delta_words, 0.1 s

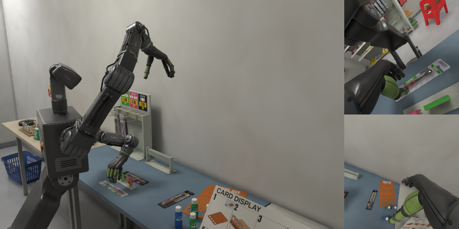R -66 212 1482, 0 100 0, 89 0 45, 96, tips 15 -12 123, 21 106 124, 4 106 125, -13 107 122, -28 104 102. L -315 798 1647, 1 100 -5, 75 2 67, 28, tips 15 -25 125, 21 -68 125, 4 -68 126, -12 -69 122, -27 -70 109. Base. Camera 863, 0 26 97, 100 1 0

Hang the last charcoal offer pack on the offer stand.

R right 0 L left 1 down 2 away 2 tipaway 3 cw 2 close 1t500500500i500500500r500501500l500501500 B500500500
